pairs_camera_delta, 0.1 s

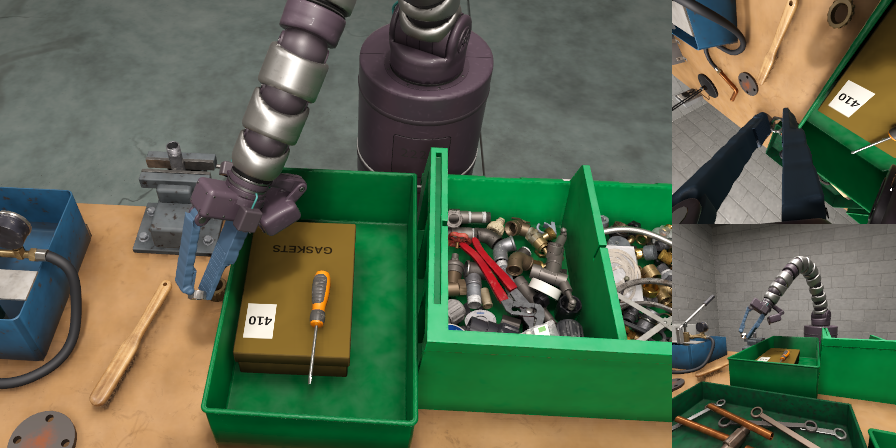R -214 103 1134, -41 85 33, 76 12 64, 24. Camera 1127, -1 -65 -76

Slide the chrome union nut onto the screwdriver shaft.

position x=+47 y=+26 z=-16 rotation rx=-5.1 ry=+8.9 rz=-2.6 grip=-24
